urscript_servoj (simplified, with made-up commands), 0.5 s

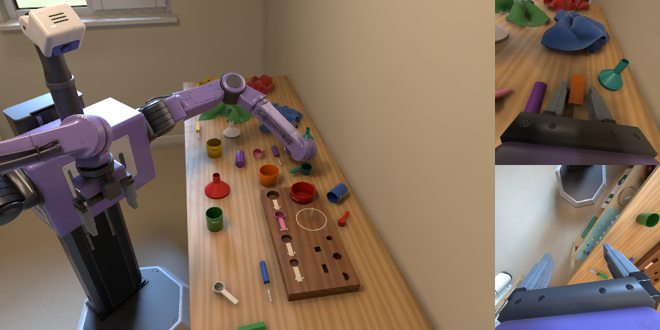R joints 149 39 69 117 103 109 -147, 343 -104 273, 0 0 -100, 0 100 0, 94. L joints 127 78 24 84 -70 -134 8, 314 693 19, -60 62 -50, 72 70 0, 40. Torso joints 693. Base. Camera 930 -349 844, -50 61 -61, 78 63 0
right: servoj([2.6073, 0.6861, 1.2081, 2.0352, 1.7948, 1.9049, -2.5580])
right: rq_move(0)
left: servoj([2.2107, 1.3574, 0.4125, 1.4619, -1.2199, -2.3390, 0.1345])
left: rq_move(147)
set_torso([0.693])
set_base([0.000, 0.000, 0.0000])

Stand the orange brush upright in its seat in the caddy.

left: servoj([2.2057, 1.3517, 0.4135, 1.4594, -1.2170, -2.3347, 0.1338])
left: rq_move(255)
